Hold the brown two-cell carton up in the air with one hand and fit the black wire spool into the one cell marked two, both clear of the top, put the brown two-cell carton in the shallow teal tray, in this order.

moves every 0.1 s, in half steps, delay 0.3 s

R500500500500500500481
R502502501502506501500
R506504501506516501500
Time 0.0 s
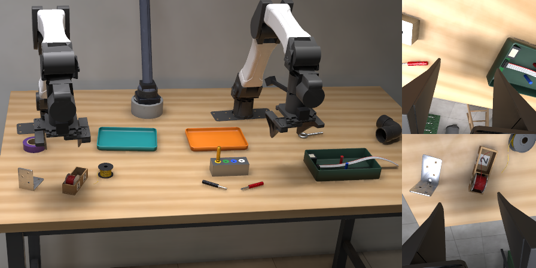C527 R429702612501600500597499526075 L571705652499600499596501528075

R513516495507530499500
R521530487507542499500
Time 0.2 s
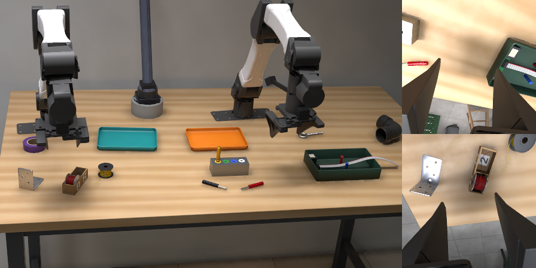C527 R429702612501600500597499526058 L571705652499600499596501528075

R525546483507552499500
R529558478509556500500
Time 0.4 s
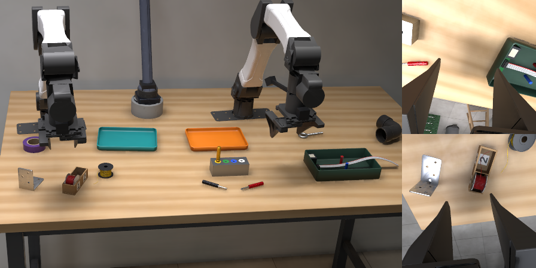C527 R429702612501600500597499524056 L571705652499600499596501528075

R529562478507556499500
R527558479507554499500
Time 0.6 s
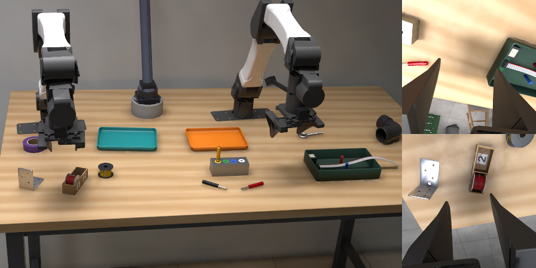C527 R430705611501600503599499513056 L571705652499600499596501528075

R523548482505546498500
R520540485503538497500
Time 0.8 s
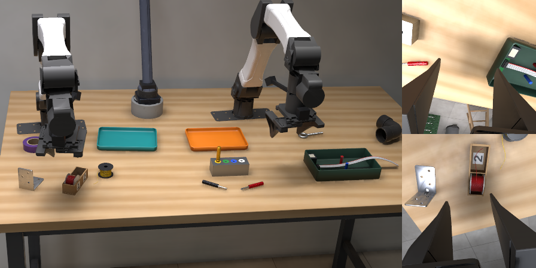C527 R431709610500600505600499504056 L571705652499600499596501528075

R516530489501528498500
R512518492501518498500
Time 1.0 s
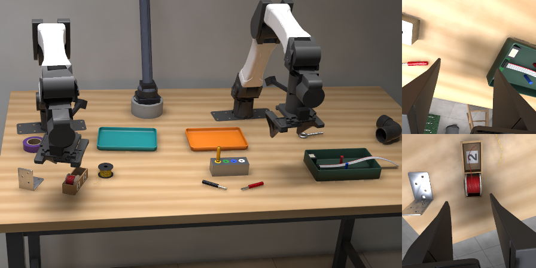C527 R433713609501600507600500492056 L571705652499600499596501528075

hold
hold
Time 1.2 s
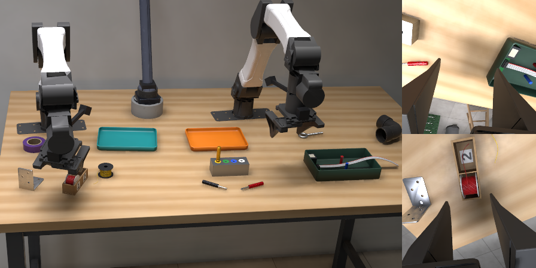C527 R434716608501600508599500484056 L571705652499600499596501528075

R506508496499504497496
R501526498492498499500
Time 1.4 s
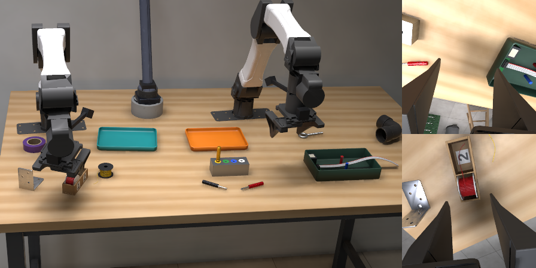C527 R434717608502600508598500480056 L571705652499600499596501528075

R498550499483494499500
R497562497480494500500
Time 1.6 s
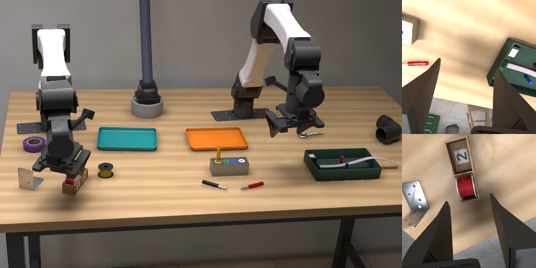C527 R434717608502600508598500479056 L571705652499600499596501528075

R499562487
R500552476
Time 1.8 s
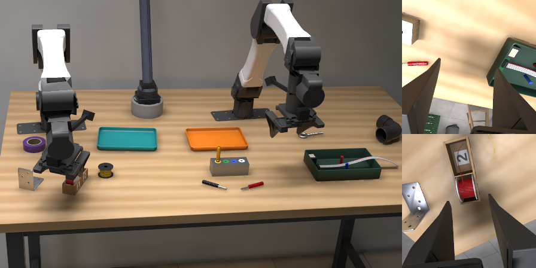C527 R434720610501600509598501479052 L571705652499600499596501528075

R501538474
R501522478487496499500
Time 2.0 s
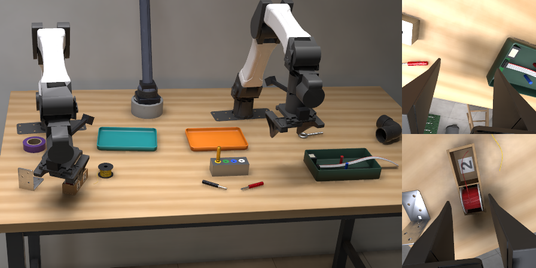C527 R434724611501600508598500480052 L571705652499600499596501528075

hold
hold
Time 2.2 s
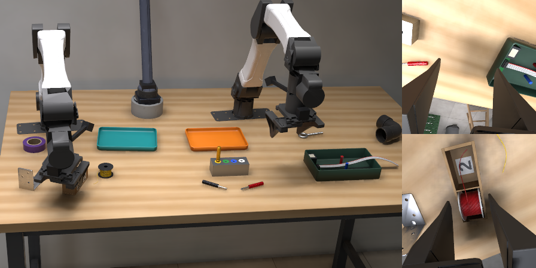C527 R434728610501600505598500480052 L571705652499600499596501528075

hold
R498500495497498501478
